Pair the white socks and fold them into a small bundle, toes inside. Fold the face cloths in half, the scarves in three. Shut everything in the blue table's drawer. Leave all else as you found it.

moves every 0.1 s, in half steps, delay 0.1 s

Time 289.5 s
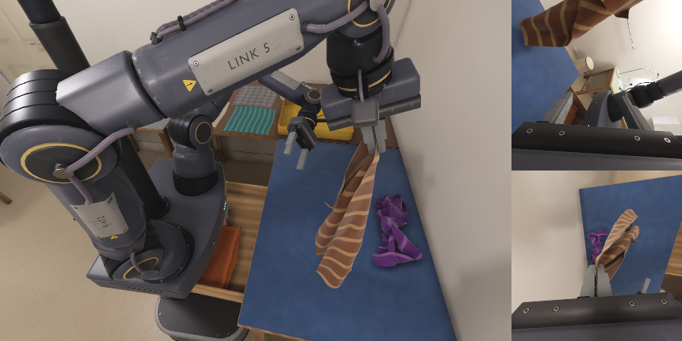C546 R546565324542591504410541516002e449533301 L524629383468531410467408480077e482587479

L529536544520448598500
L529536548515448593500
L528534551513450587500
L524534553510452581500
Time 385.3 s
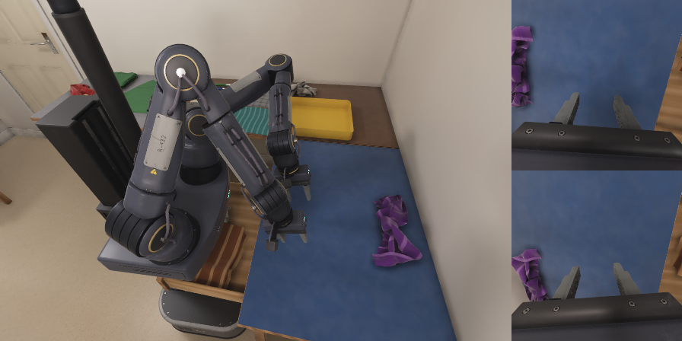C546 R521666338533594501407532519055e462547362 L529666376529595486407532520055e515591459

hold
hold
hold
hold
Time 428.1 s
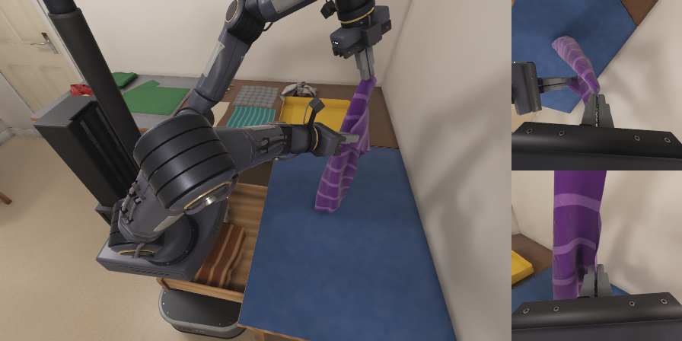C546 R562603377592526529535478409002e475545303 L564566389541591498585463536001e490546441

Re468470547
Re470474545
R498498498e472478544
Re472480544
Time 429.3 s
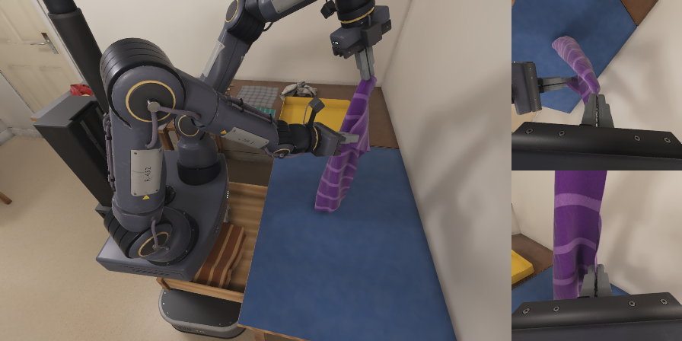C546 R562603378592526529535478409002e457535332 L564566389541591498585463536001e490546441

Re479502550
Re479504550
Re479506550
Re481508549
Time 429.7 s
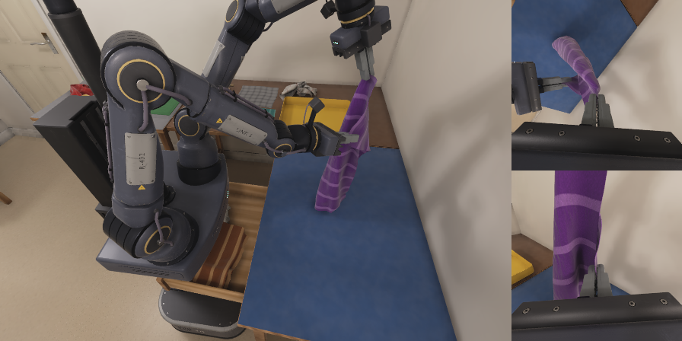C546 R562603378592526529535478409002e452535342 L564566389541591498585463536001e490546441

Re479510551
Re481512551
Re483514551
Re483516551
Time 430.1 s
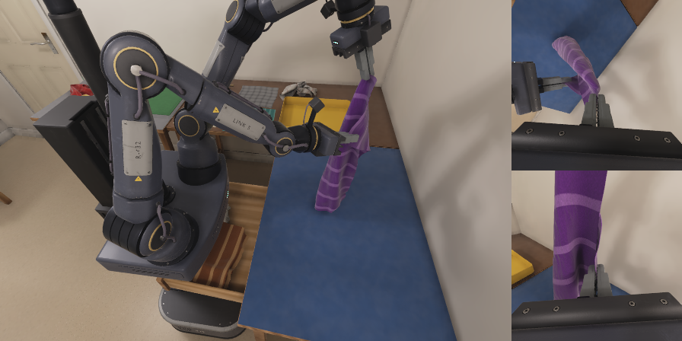C546 R562603378592526529535478409002e448537352 L564566389541591498585463536001e490546441

R495498497e487512536 L498498498502504500500
R493496495 L496498499504508499500
R491494493498500500500 L496498499506514499500
R488492490496498501500 L494498499508520499500
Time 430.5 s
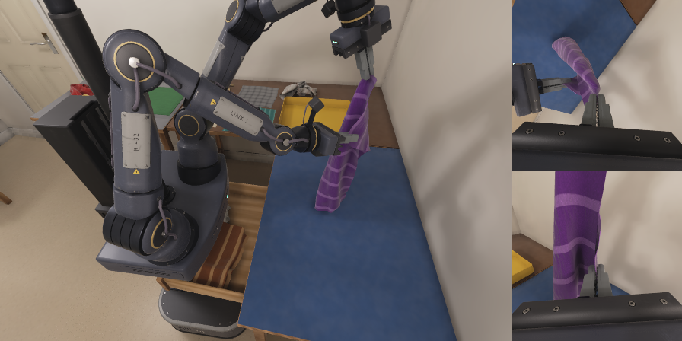C546 R562602377592526529535478409002e446539356 L564566389541591498587462532001e490546441

R486490488494498501500 L492496499510526499500
R484490486494498501500 L492496499512532498500
R482488486494498499500 L492496499512536498500
R482488484492496499500 L492496499512536498500
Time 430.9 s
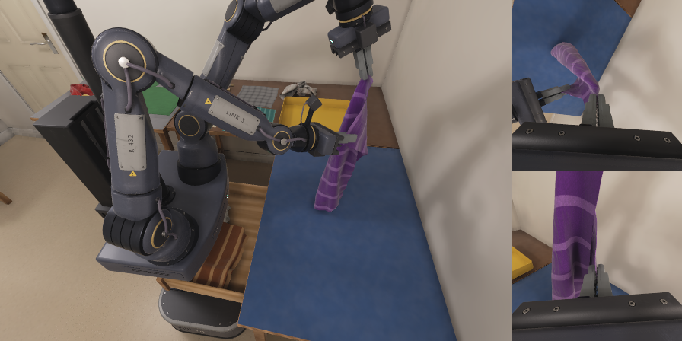C546 R559600375591528529537475410002e443536353 L563566389541591496591460511001e490546442

R482488484492496501500 L490496499514536498500
R484486484494498501500 L490498497514536498500
R484486486492498501500 L490498497514536498500e505506505
R484488486492496501500 L492496499514534498500e507506505
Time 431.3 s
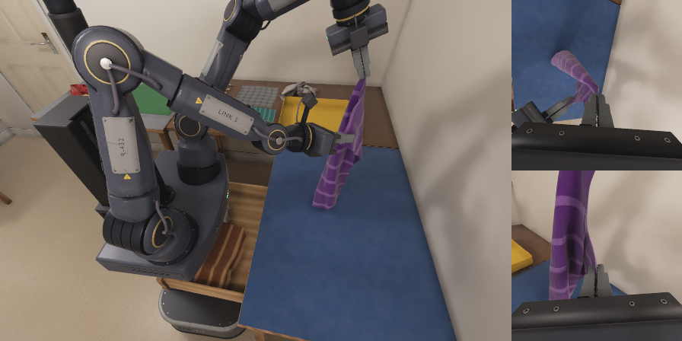C546 R556598372591529530538470413002e439534347 L561566389541591494590459484001e489546444

R484488486490496501500 L492496499516534498500e505504503
R484486484490496499500 L490496497516534496500
R482486484490496501500 L487496496516534496500
R484486486490496501500 L487494496516534496500
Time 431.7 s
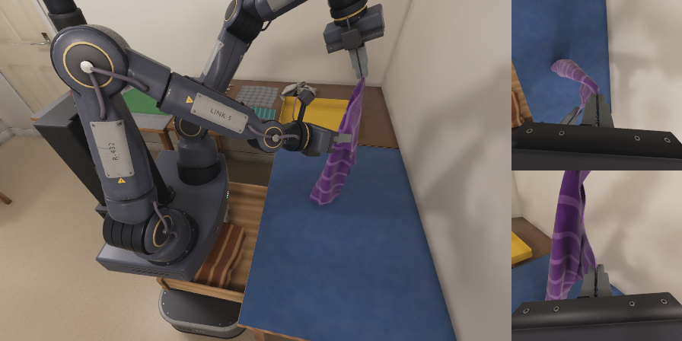C546 R553596369590532530541464416002e436532341 L560565389542591494581460457001e489547445

R484488486490496501500 L489496495516534496500
R484488486490496499500 L489496495516534496500
R484486484492496499500 L487496496516534498500
R484484484492496501500 L487494494518536497500
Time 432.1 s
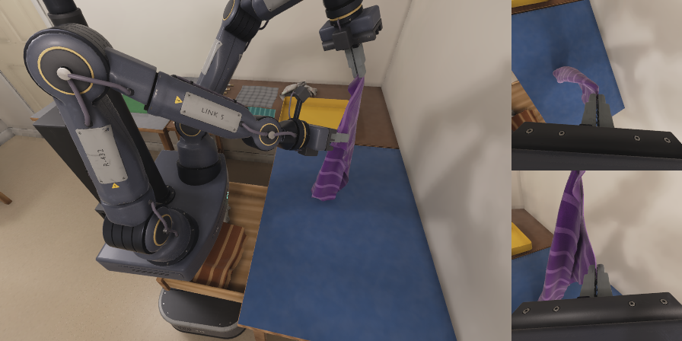C546 R550593367589535531544458420002e433530335 L558565388543590494567464435001e488546446

R486484484490496501500 L487494494516534496500e503504504
R486484484490496501500 L487494494516534496500e503504506
R486484486490496501500 L487496496518534495500e501502504
R486486484490496501500 L487496496517534493500e498500502
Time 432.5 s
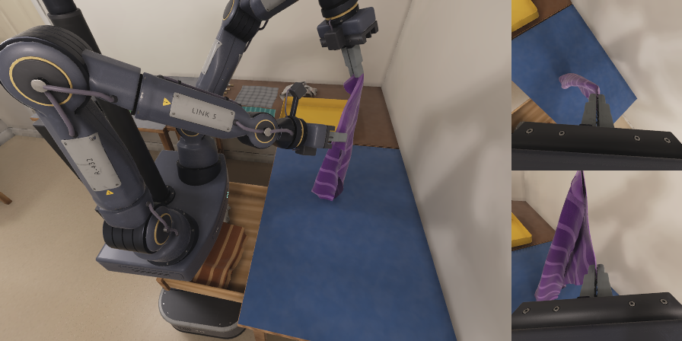C546 R548590363587538531547454425002e430529327 L556564387543590494547472416001e488547446

R485484482488496500500 L487494494517534493500e497500505
R483484482490496499500 L487494494518532495500
R485482482490496501500 L487494492518534495500
R485484482490496501500 L487494492515534494500
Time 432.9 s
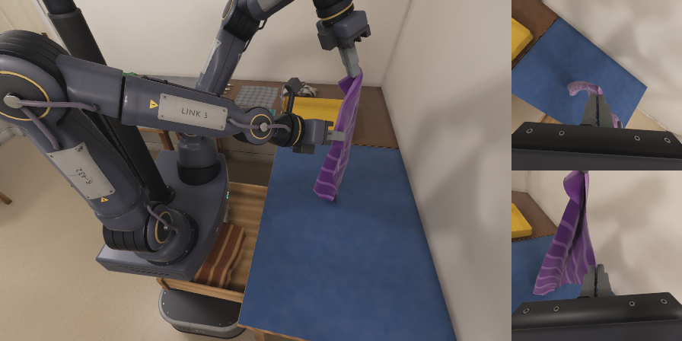C546 R545587360586541530549449430002e427529319 L554563386545589494524482405001e487546447

R485482482490496501500 L487494492515532494500
R485482482490496499500 L485494494517532493500
R485482482488496500500 L485494492518534495500
R485482480488496502500 L485494492518534495500
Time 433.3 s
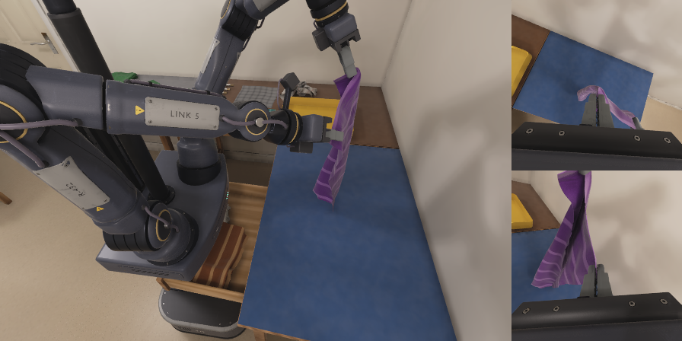C546 R542584356585544530551444435002e424530310 L551562385548588494499493400001e486546448

R483480482490496501500 L485496492517532493500e501502504
R483482480490496501500 L485494492517532491500e501502506
R483482482488494502500e501516437 L483494492519532491500
R483482482488494502500 L483494492519532491500
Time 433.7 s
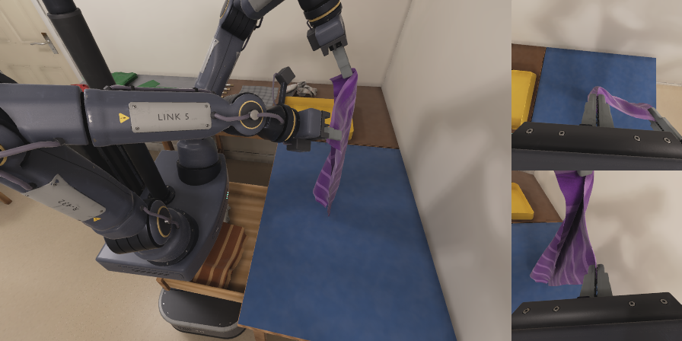C546 R540580352583547529554440442002e423533299 L549561383550586493475506403001e486546448

R483480480488496500500 L483494492521532491500
R481480481488496500500e511526436 L483494492521530491500
R481478481488496500500e507522449 L481494493519530491500
R481478482488496502500 L481494493519530491500
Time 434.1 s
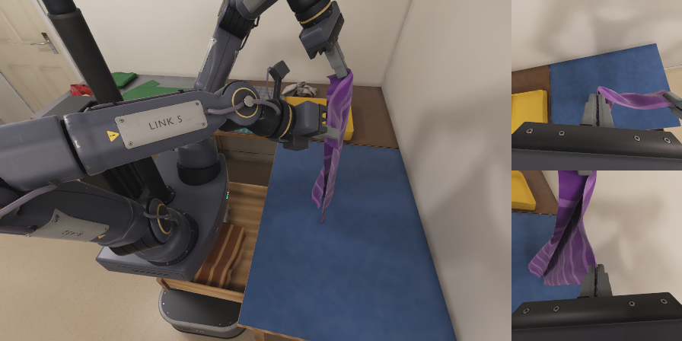C546 R536577348582550528556435449002e426538284 L546560381554584494456523413001e484545449

R482478486488494502500 L481494493519532491500
R481480482488496502500 L483494492519532491500
R481480482488496502500 L481494493519532491500
R482480484488496502500 L481496493521530491500e497502505
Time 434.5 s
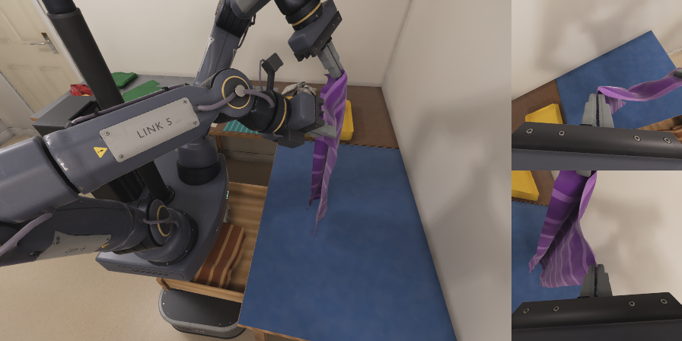C546 R533572344581553526559432457002e427542277 L542559380558581492439537430001e481544450

R482480486488494500500 L481496493521530489500e497502507
R482482484488494500500 L483496492521530489500
R482482484488496502500 L481496493518530487500
R482484484490496501500 L481498493518530487500
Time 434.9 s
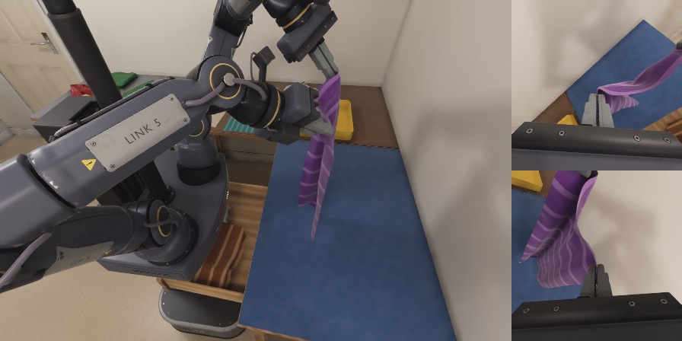C546 R530568341579556524561429465002e428546272 L539559378562578491429551451001e480544452

R482484486488496502500 L481496495520530487500
R482482484488496502500 L483496492520530487500
R482482486488496502500 L483496492518530487500e496504513
R482484486490496499500 L483496492518530487500e498506512
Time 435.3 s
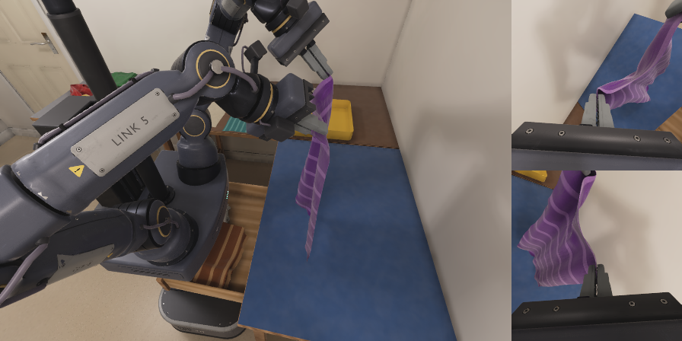C546 R526565338578559522563427473002e428548269 L535558376567573487427563475001e478544455

R482484486490494499500 L481496495520528487500e498504512
R482484486488494502500 L481498493520528485500
R482486488488496502500 L481496493516526488500
R485488492490498501500 L485498496515524490500
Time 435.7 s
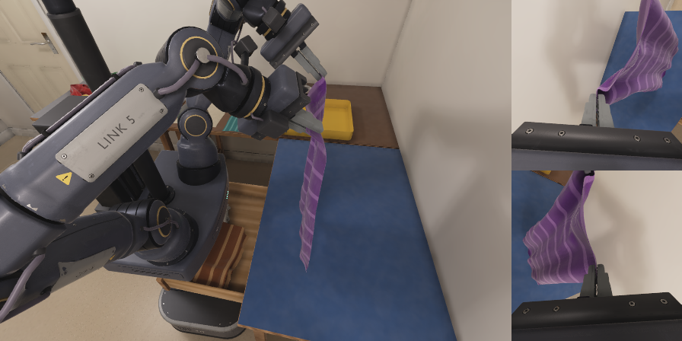C546 R523562334577561520564425481002e428549267 L532558374571568483431572500001e477545457

R489490494494498501500 L488498498511518492500
R491492495496498501500 L490498497509514495500
hold
L496500499502502498500
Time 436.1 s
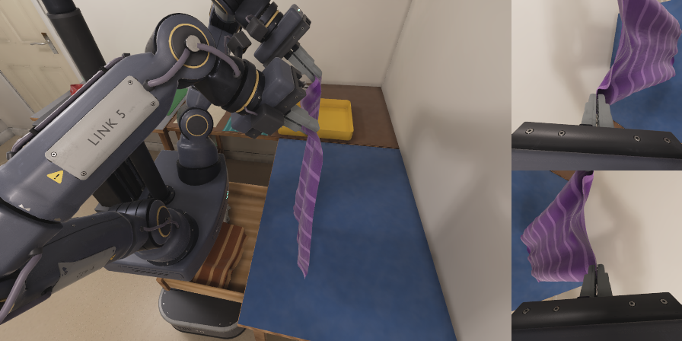C546 R521560333576562519565425485002e428550266 L530558374572566479435575514001e477546458

R496498501
hold
hold
hold
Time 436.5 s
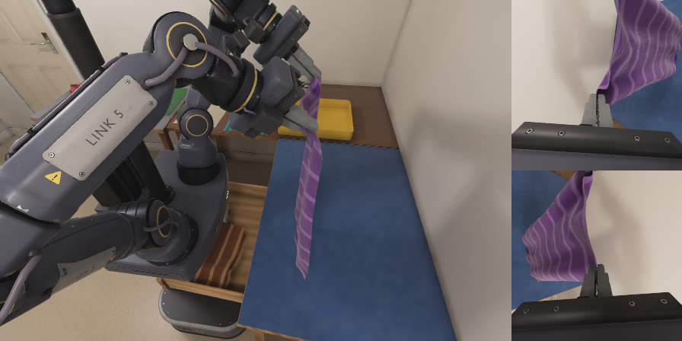C546 R521560333576562519565425485002e428550266 L530558373573566479436575514001e477546458

L498498502
R496498503 L499498504
hold
hold
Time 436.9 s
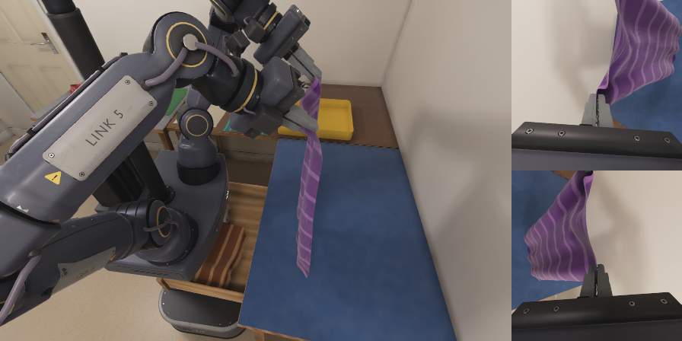C546 R521560333576562519565425485002e428550266 L530558374572566479436575514001e477546459

R498500502 L496498501
hold
hold
R496498501
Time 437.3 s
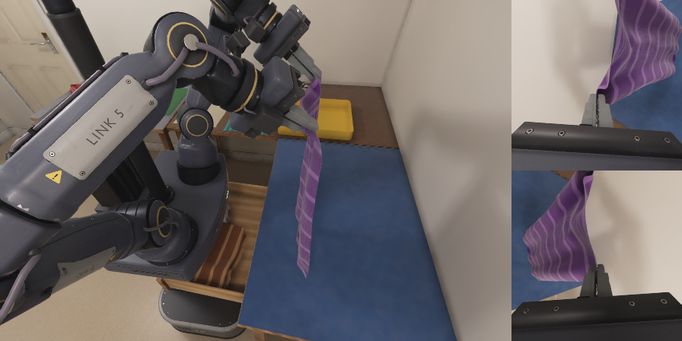C546 R521560333576562519565425485002e428550266 L530558374572566479436575514001e477546459

hold
hold
hold
hold
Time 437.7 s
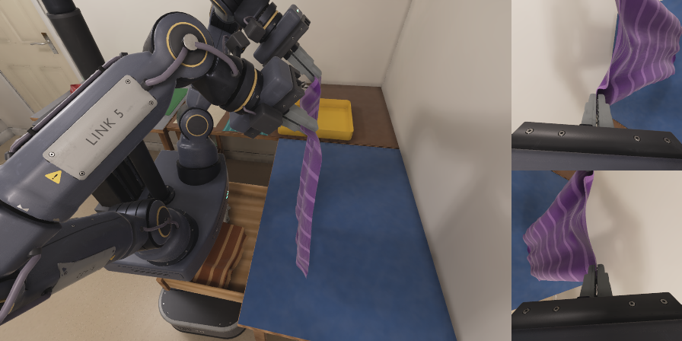C546 R521560333576562519565425485002e428550266 L530558374572566479436575514001e477546459

hold
hold
hold
hold
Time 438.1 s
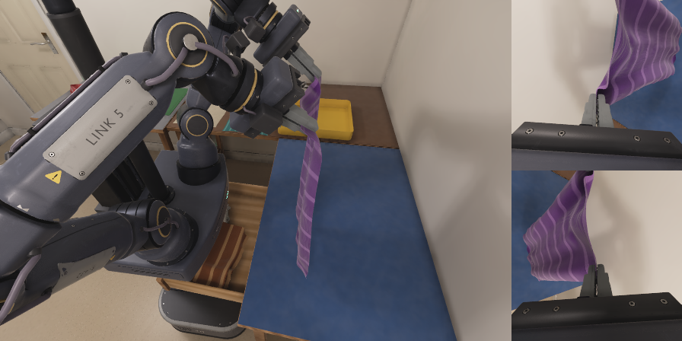C546 R521560333576562519565425485002e428550266 L530558374572566479436575514001e477546459

hold
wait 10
R494498501498500500500 L492498501500500502500
R488500502498500502500 L486500502
R482500501501500504500e505508491 L480500503501500504500
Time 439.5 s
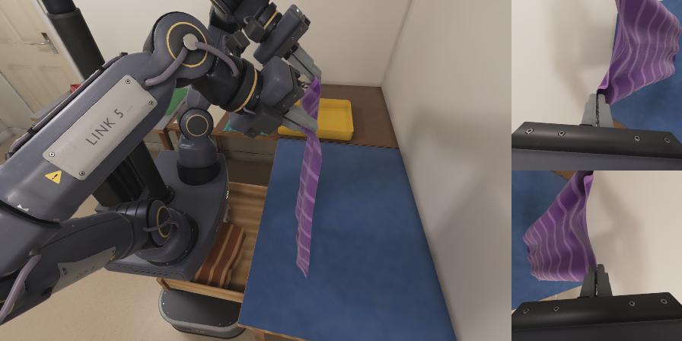C546 R521560333576562518565425485002e428550266 L530558374572566479435575514001e477546459

R478502499501500504500 L474500504501500504500
R474504500501498506500 L468500505501500506500
R470506500501500508500 L463502507503500508500
R464506501501500510500 L457504508504500512500
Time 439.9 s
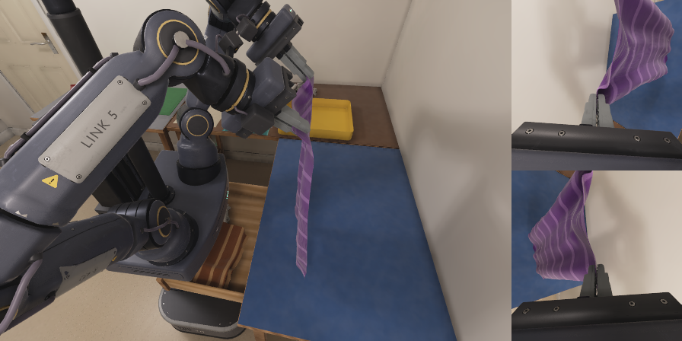C546 R516561333573565519568428485002e429552264 L524558374569569480432572515001e475545459

R460508502502500512500 L453504509502500512500
R456512502502500512500 L451506507502500512500
R456514502502500512500e504514487 L449508507504500512500
R456514502502498514500 L449508509504500514500
